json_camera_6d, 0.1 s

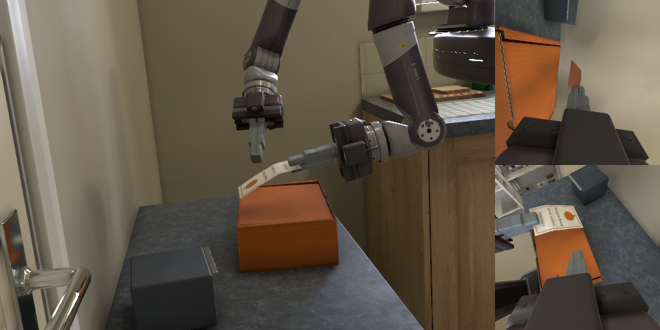R 17 -21 1148, -6 86 -51, -98 5 19, 0. L 83 -2 1033, -97 26 1, -25 -94 -23, 0. Base. Camera 398, -9 -97 -23
{"right": {"position": [0.017, -0.021, 1.148], "rotation": [-0.187, -0.513, -0.838, -0.981, 0.049, 0.189], "gripper": 0.000}, "left": {"position": [0.083, -0.002, 1.033], "rotation": [0.051, 0.221, -0.974, -0.253, -0.941, -0.226], "gripper": 0.000}, "base": [0.000, 0.000, 0.000]}

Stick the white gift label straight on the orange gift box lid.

{"right": {"position": [0.017, -0.021, 1.148], "rotation": [-0.187, -0.512, -0.838, -0.981, 0.048, 0.190], "gripper": 0.000}, "left": {"position": [0.098, -0.011, 1.071], "rotation": [-0.002, 0.225, -0.974, -0.254, -0.943, -0.217], "gripper": 0.000}, "base": [0.000, 0.000, 0.000]}
